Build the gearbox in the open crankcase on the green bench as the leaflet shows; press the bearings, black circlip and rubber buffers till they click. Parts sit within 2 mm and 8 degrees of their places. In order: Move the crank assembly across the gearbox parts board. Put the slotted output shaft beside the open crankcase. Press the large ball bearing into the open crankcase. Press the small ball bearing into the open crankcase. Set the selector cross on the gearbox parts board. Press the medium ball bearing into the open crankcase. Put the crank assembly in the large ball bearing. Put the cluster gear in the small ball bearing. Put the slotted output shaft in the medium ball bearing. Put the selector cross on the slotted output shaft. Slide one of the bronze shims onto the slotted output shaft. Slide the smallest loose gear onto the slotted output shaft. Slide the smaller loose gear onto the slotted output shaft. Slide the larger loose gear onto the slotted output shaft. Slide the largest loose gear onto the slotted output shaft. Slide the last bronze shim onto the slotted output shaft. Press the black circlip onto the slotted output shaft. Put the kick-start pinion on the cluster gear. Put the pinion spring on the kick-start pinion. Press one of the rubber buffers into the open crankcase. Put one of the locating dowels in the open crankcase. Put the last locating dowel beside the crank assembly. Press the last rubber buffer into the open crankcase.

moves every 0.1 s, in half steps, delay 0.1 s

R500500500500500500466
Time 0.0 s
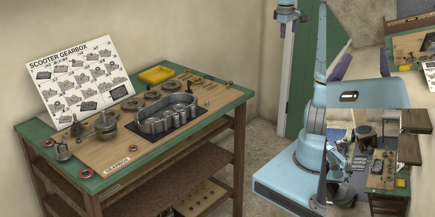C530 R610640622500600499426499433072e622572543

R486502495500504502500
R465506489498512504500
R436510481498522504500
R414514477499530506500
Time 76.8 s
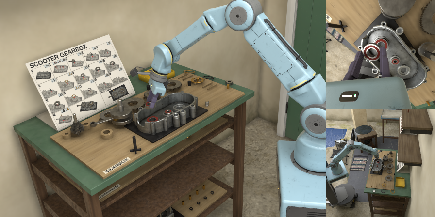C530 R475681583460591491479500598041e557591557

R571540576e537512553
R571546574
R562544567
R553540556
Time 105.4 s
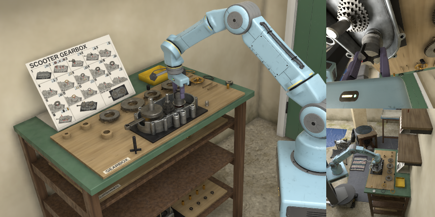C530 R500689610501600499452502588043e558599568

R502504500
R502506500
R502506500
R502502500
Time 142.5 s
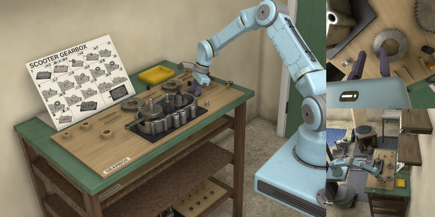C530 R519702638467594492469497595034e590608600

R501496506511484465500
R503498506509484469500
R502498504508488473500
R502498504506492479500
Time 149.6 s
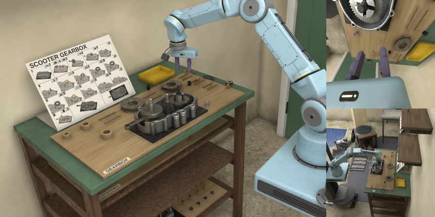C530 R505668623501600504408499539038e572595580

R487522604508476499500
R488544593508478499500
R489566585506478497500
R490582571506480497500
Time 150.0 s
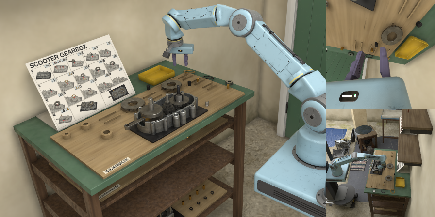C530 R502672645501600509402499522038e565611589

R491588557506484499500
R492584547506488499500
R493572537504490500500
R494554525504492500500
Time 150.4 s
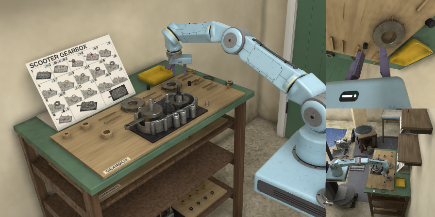C530 R500690658501599512400500509038e559630596

R498534518502496500500
R499516508502498500500
hold
R500498500500500500500
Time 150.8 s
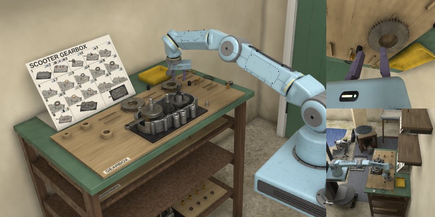C530 R499698662501599514400500505038e557638598

R500500500
hold
hold
hold
R500516502
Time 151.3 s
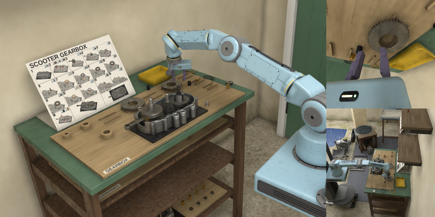C530 R499698662501599514400500505038e557638598

R498530502
R502532502
R506522499
R506510499
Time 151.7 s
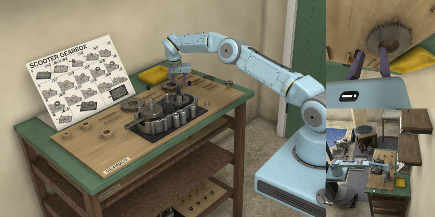C530 R499702662501599514400500505038e557641598

hold
hold
R500500500500500500478
hold
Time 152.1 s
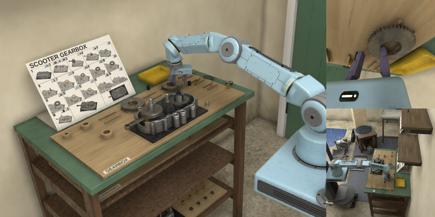C530 R500704662501599514400500505038e558640599

hold
hold
hold
hold
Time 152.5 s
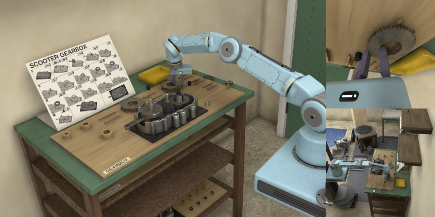C530 R500704662501599514400500505023e558640599

R500498500500500500490
R502480496
R503456490500498500500
R504426480500496500500e519442490
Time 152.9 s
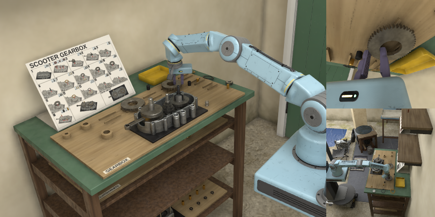C530 R500702662501599514400500504023e558639599

R505410465500494500500e527422486
R506402455500492500500
R507404447500492500500
R509414439500490500500
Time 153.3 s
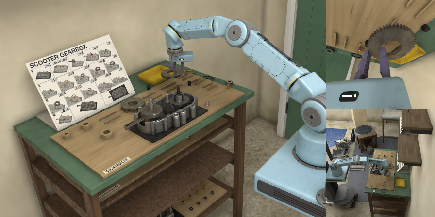C530 R501685655501599514400501500023e563623595

R510424429500490500500
R513446415500488500500
R514468404500488500500
R515488398500488500500
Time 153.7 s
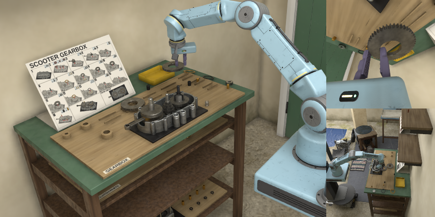C530 R504670637500599514400501491023e570604586

R515500396500488500500e537442459
R516508402500488500500
R515512412500488500500
R510514431498492500500
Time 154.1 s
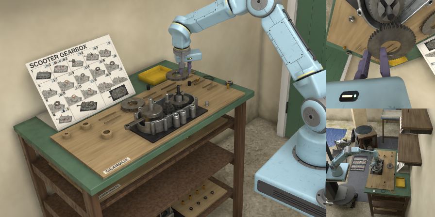C530 R508670616498599515402501482023e577590577

R508520453498494500500
R504532474
R499540490
R500538498500500500500
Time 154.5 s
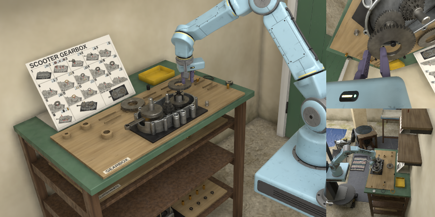C530 R509677606498599514402501479023e578587573

R502530502
R500514500
hold
hold
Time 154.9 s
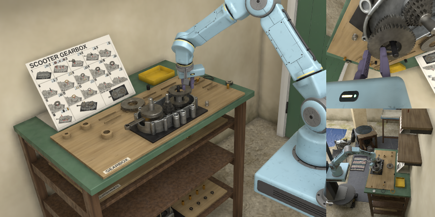C530 R509682607498599514402501479023e576589575

hold
R500498500
R498500500
R494504499500500502500
R492506499
R494506499
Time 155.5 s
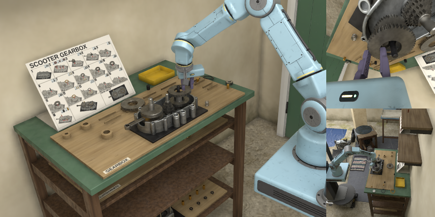C530 R509683607498599514402501479023e576590575

R496506498
R498506498
R500508500
R502508500
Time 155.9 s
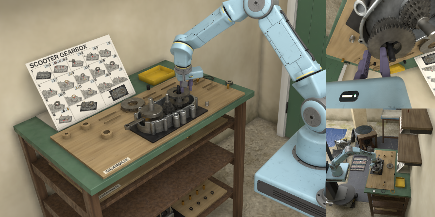C530 R507685606498599514402501479023e574591576

R502504500502500502500
R500500500
R500500500500500500500
hold
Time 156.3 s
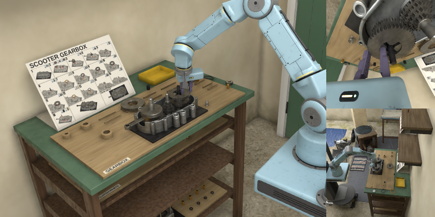C530 R507686606497599515402500478023e574591576

R500498500
hold
hold
hold
R500500500500500500514
R500500500500500500508
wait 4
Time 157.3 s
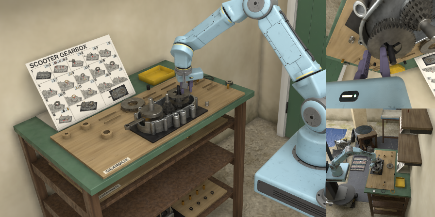C530 R507686606498599514402501478023e574591576

hold
hold
hold
R502486500
R504470502
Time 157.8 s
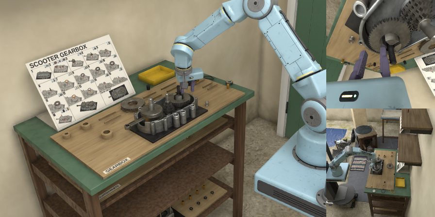C530 R507686606497599514402501478031e574591576

R502456502
R498448500500500500512
R486450503500498500500
R471462511500496500500
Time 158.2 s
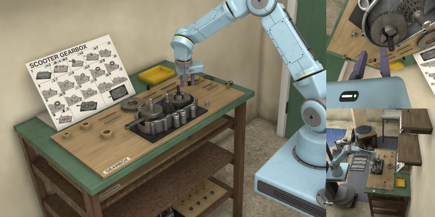C530 R508678607497599515402500478031e577588573

R443468519502492500500
R424468527502490502500
R410476532502488502500
R407484534502488502500
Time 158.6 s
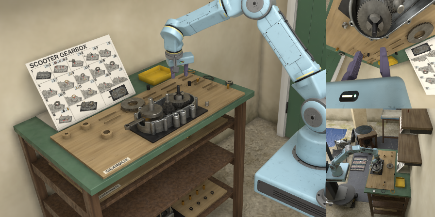C530 R496669610496599515404500473043e571592574

R404502532504488502500
R408520532504488502500
R416544531504488502500
R426566526502488504500
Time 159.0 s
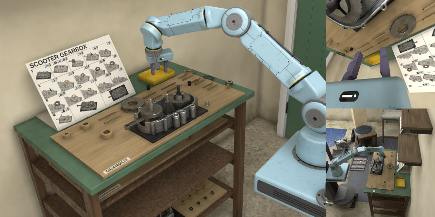C530 R476668618494598517407500464043e553608576

R440580523502490502500
R450588520504492502500
R461584513504494502500
R469574513502496502500
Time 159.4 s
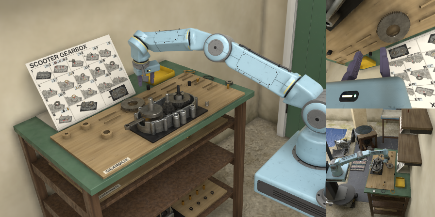C530 R463682622492598517409500458043e539630577

R477556510502496502500
R484538505
R494516504
hold
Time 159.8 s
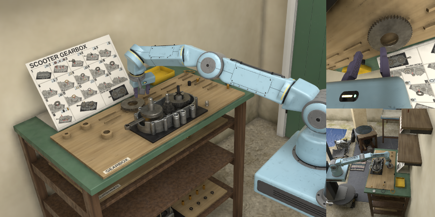C530 R457697624490598519411500454043e533645576

R500500500
hold
hold
R502480500
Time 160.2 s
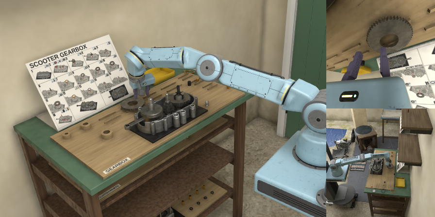C530 R457698624490598519411500454043e533646575

R506454496
R511424493500498500500
R515404491
R515402491
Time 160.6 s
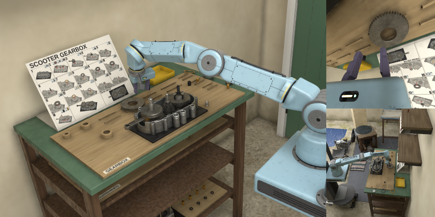C530 R458688624490598519411500454043e535639575

R513412491
R511432493
R508456495
R504478498
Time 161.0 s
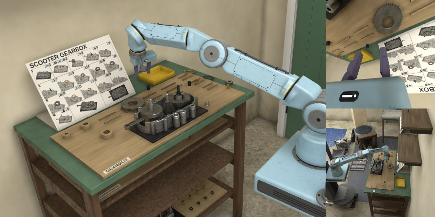C530 R461669622490598519411500454043e536630573

hold
hold
hold
B500500503
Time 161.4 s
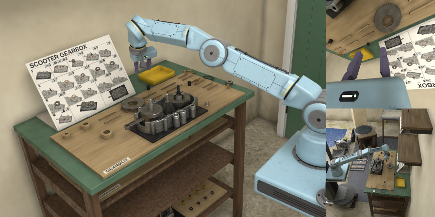C530 R461666621490598519411500454043e536630572

B500500516
B500500533
B500500547
B500500551
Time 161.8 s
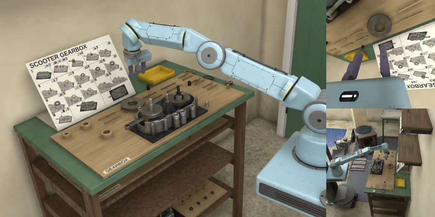C530 R454666610489598518415500448043e533630568

B500500544
B500500528
hold
hold
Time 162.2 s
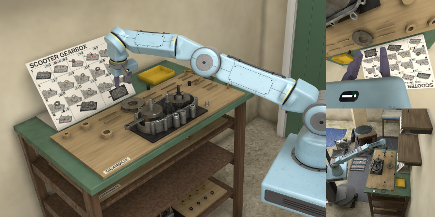C530 R443666589487598517421500438043e526630555

hold
hold
hold
R505514516500502500500
R511530531500504500500
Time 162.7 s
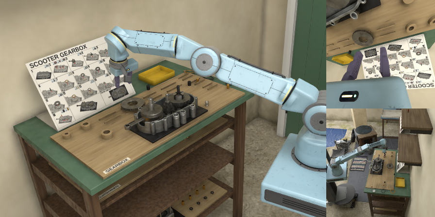C530 R444666590487598517421500439043e526630555

R516544549500508500500
R521556558500510500500
R524564570500510500500
R524564570500510500500
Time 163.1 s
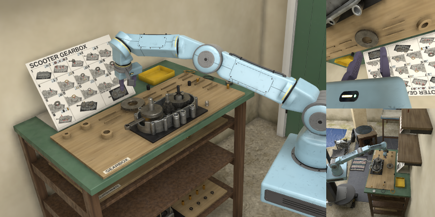C530 R447676600488598517418500443043e529630562

R524566568500512500500
R524564568500510500500
R521556562500510500500
R518546551500508500500
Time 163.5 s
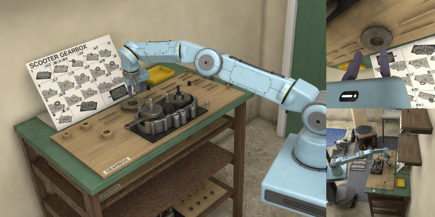C530 R452688613489598518414500449043e531638570

R513532535500506500500
R508522523
R503510510
hold
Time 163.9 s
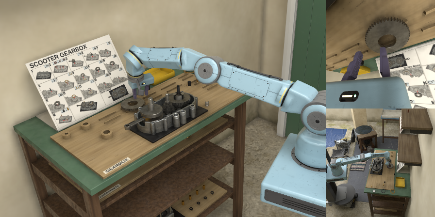C530 R456698624490598518411500454043e531647573

hold
hold
R498500498498508502500
R498500498496518504500
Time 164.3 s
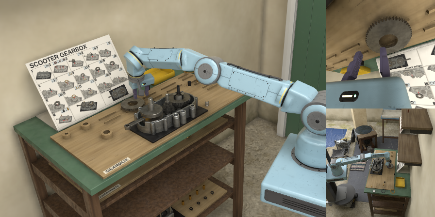C530 R456698624490598518411500454043e531647573

R498500498495526506500
R498500496493532509500
R498500496493536511500
R498500496493536511500
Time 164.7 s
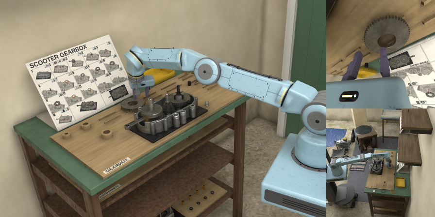C530 R455698624489598517404494471043e531647574

R498498498493536509500
R498498496491536509500
R498500496491536509500
R498500498491536509500
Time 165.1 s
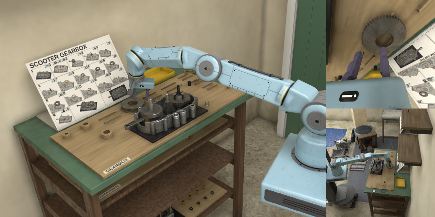C530 R455698623486598515401486500043e533644574

R496502496491536507500
R498500496491536507500
R498500496491536507500
R498498498491536509500
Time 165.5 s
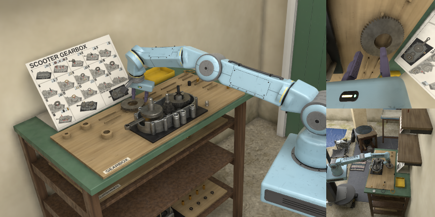C530 R454698622484598512406481528043e533644575

R496500496489534509500
R498500496489534507500
R498500496490536505500
R498500496491536507500
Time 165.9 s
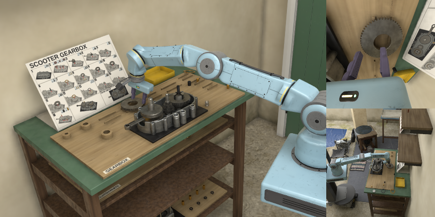C530 R454698621481598509418479554043e534643575

R498500496489534507500
R498500496489534507500
R496500496488536505500e506500505
R498498498488536505500
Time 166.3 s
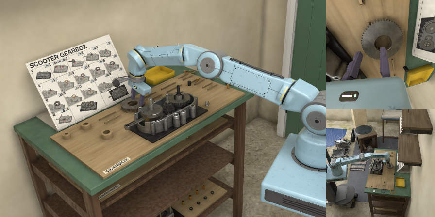C530 R453698620479597507437481576043e534641575

R498500498488536505500
R498500496488536505500
R498498496489536507500
R498500498486534505500
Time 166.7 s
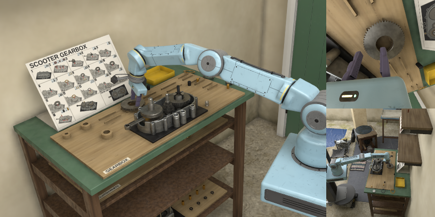C530 R452698620477597505462486591043e535641576

R498500496486534505500
R496502494486534505500
R498498496488532505500
R498500498490528503500
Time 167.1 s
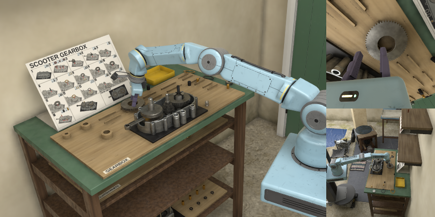C530 R452698619474597503484493599043e536640577

R498500498492520501500
R498500498496512500500
hold
hold
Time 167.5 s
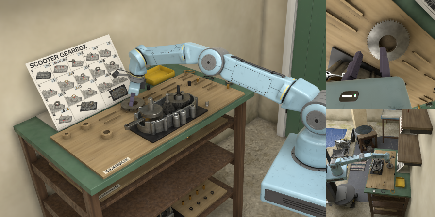C530 R451698619473596501504500600043e535640577

hold
R500518500498500502500
R498534500
R498536496
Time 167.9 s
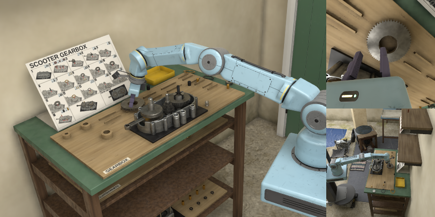C530 R452700619472596501505501600043e536640577

R495526492
R497512494
hold
hold
